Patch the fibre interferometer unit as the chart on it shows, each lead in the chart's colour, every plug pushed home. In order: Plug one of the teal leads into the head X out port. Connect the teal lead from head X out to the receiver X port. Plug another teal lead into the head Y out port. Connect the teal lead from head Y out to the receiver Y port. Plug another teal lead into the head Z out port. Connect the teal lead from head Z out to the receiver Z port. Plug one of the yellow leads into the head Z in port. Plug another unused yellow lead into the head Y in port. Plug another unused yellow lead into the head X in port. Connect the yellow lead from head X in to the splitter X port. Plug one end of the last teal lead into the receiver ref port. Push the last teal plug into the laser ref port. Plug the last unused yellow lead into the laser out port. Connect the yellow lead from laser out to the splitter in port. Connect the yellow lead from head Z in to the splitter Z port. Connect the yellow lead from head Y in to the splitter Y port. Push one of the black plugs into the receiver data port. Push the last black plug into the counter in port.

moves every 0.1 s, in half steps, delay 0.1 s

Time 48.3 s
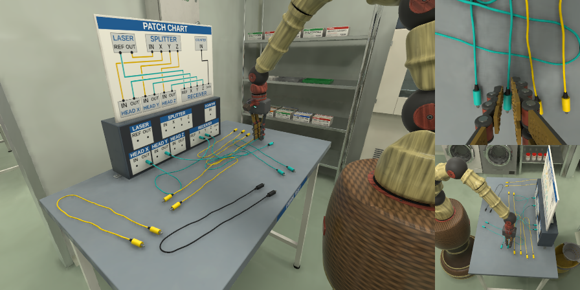C524 R542594488509599510429499571012e579454417

R411454444502432500500
R398474439500424500500
R393488436500422500500
R392496438500422500500
R392502440500424502500
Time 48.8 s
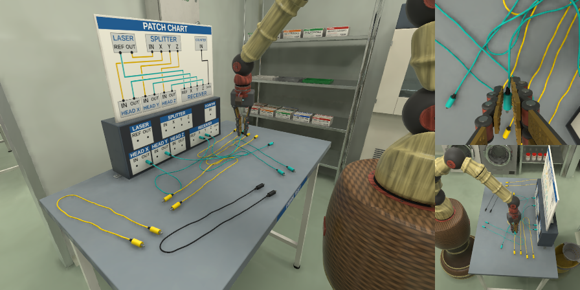C524 R519584474503599514402500518012e573449406

R393508442498424502500
R391512446498424502500
R388514451500426502500
R387518457501428504500
R394520468501436504500
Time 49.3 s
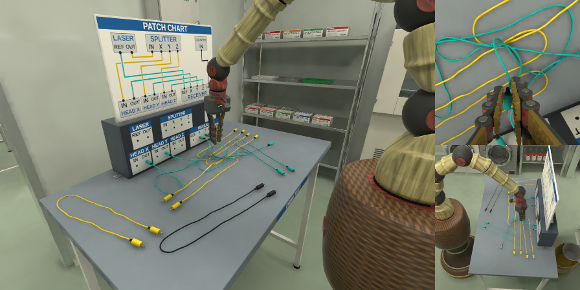C524 R489587460494599513413501451012e561453402

R407518484498448502500
R426512498498466502500
R451510508
R472504512
R491500506500500502500
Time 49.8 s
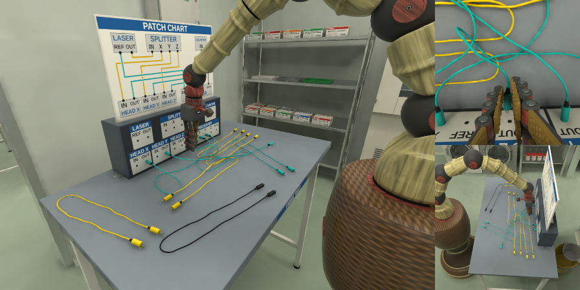C524 R467592456489599509439501421012e548463404

hold
hold
hold
hold
R502498502
